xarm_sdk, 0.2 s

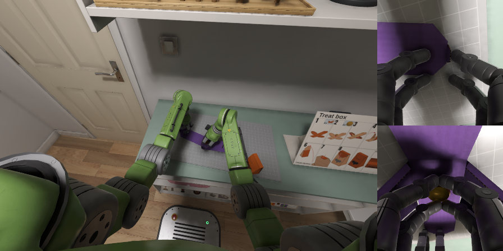R 515 -37 833, 8 25 -96, -95 32 0, 0, tips 19 -7 146, 18 5 146, -18 8 145, -18 -5 145. L 589 115 821, 1 1 -100, 33 95 2, 24, tips 19 20 146, 18 -20 146, -18 -20 146, -18 20 147. Base. Camera 105 10 1530, 58 9 -81, 15 -99 0
right.set_servo_cartesian([515.2, -36.5, 832.6, -179.9, 15.2, -108.4])
right.set_gripper_position(0)
right.move_thumb(18.8, -7.4, 145.7)
right.move_index(18.4, 5.5, 145.9)
right.move_middle(-18.4, 8.1, 145.0)
right.move_ring(-18.4, -5.1, 145.0)
left.set_servo_cartesian([589.2, 114.8, 820.8, 179.0, 0.2, 161.0])
left.set_gripper_position(162)
left.move_thumb(18.6, 20.0, 146.4)
left.move_index(18.4, -20.0, 146.3)
left.move_middle(-18.4, -19.6, 146.3)
left.move_ring(-18.4, 19.5, 146.6)
base.move(0.0, 0.0, 0.0)

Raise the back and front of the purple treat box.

right.set_servo_cartesian([514.0, -42.6, 831.5, -180.1, 15.0, -108.5])
right.move_thumb(18.9, -6.0, 145.7)
right.move_index(18.4, 4.0, 145.5)
right.move_middle(-18.4, 8.3, 145.9)
right.move_ring(-18.4, -5.5, 145.6)
left.set_servo_cartesian([589.2, 115.4, 817.9, 179.0, 0.1, 161.1])
left.set_gripper_position(159)
left.move_index(18.4, -19.7, 146.6)
left.move_middle(-18.4, -19.9, 146.4)
left.move_ring(-18.4, 19.8, 146.7)
base.move(0.0, -0.1, 0.0)
